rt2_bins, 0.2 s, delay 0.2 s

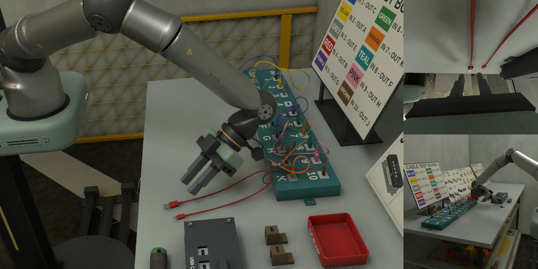R 429 -313 46, -72 -28 -64, 36 -93 0, 30. Camera 432 -1041 656, 3 83 -55, 100 -7 -5

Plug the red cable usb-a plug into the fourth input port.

0 116 123 121 125 135 119 192
